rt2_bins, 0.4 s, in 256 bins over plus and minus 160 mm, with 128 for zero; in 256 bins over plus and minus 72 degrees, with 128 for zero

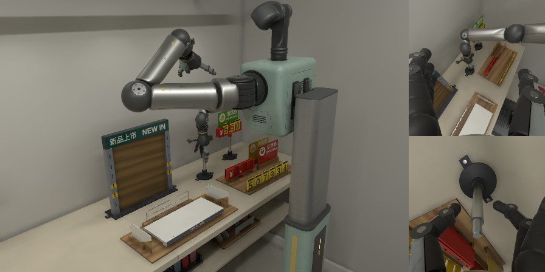R 619 -192 125, -3 -1 -100, 86 -50 -2, 49, tips 0 -34 145, 23 100 131, 0 33 146, -23 101 131. L 416 73 681, 37 -77 -52, -92 -40 -6, 126, tips 0 76 145, 23 -74 147, 0 -74 147, -23 -74 147. Base. Camera -582 1177 898, 62 -71 -33, -76 -65 -2

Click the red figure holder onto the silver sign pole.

0 130 128 154 129 121 130 153 128 128 128 128 127 129 128 128 128 128 129 127 128 128 128 128 128 128 0 128 128 128 128 128 128 128 128 128 128 128 128 128 128 128
